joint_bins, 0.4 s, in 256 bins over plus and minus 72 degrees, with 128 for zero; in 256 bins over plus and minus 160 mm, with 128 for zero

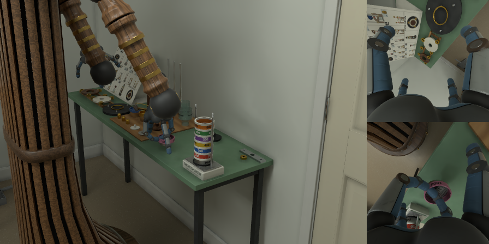R joints 62 33 -124 109 26 -89 75, 400 -51 67, 0 0 -100, 99 -15 0, 0, tips 0 -8 162, 121 0 176, 0 9 162, -121 0 175. L joints -64 31 132 132 -5 -78 -10, 395 582 245, 39 42 -82, -23 -82 -53, 195, tips 0 110 179, 110 0 179, 0 -110 179, -110 0 179. Torso joints 535. Base. Camera -574 -1757 951, 50 78 -37, 84 -54 0

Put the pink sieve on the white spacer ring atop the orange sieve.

136 138 125 148 133 118 130 0 128 128 128 128 128 128 128 128 128 128 128 128 128 128 128 128 128 128 128 255 128 128 128 128 128 128 128 128 128 128 128 128 128 128 128 128
